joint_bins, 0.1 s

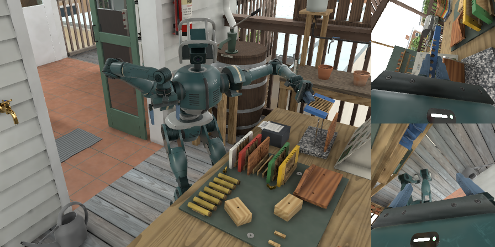R joints -10 128 32 112 -48 91 -143, 351 -299 221, 0 0 -100, 0 -100 0, 110. L joints 73 103 -67 121 -93 10 -72, 491 400 232, 95 -29 -12, -15 -10 -98, 15. Torso joints 260. Base. Camera 1640 -691 920, -82 31 -47, 37 93 -3

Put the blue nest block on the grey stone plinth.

128 128 128 128 128 128 128 255 119 131 125 127 124 108 121 0 129 128 128 128
